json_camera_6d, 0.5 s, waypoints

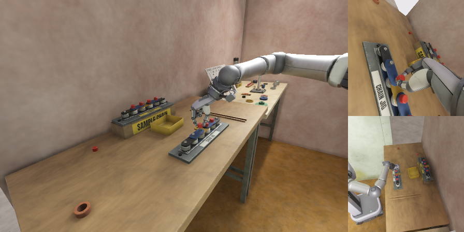R 100 29 608, 6 92 38, -99 -1 17, 7, tips 13 26 104, 13 51 106, 6 38 53, -8 36 47. Base. Camera 340, -6 -93 -38
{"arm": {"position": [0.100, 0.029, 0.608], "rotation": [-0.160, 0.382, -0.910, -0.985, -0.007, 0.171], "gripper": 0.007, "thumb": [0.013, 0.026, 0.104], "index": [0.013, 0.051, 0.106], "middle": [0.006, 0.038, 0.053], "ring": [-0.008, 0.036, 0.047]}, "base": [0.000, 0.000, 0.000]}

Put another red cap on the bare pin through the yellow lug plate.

{"arm": {"position": [0.101, 0.040, 0.613], "rotation": [-0.159, 0.383, -0.910, -0.986, -0.007, 0.169], "gripper": 0.000, "thumb": [0.014, 0.038, 0.100], "index": [0.015, 0.039, 0.102], "middle": [0.006, 0.038, 0.053], "ring": [-0.008, 0.036, 0.047]}, "base": [0.000, 0.000, 0.000]}
